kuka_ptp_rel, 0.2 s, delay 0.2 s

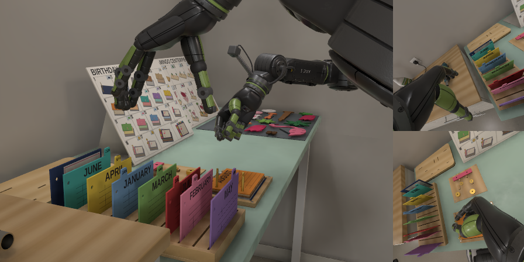R joints 73 65 -72 120 -96 55 -67, 458 -134 111, -1 89 -46, 70 -32 -64, 1, tips 15 35 125, 16 58 126, 7 43 74, -10 41 66, -22 39 59. L joints 113 60 -83 116 82 -88 56, 457 239 240, 0 0 -100, -100 0 0, 96, tips 15 12 123, 21 -106 124, 4 -106 125, -13 -107 122, -28 -104 102. Torso joints 334. Base. Camera 261 763 331, 27 -93 -23, -96 -29 2

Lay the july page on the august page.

R: PTP_REL {A1 -5.50, A2 -2.11, A3 0.44, A4 2.53, A5 -17.93, A6 -6.63, A7 5.29}
R: GRIP(0.7)
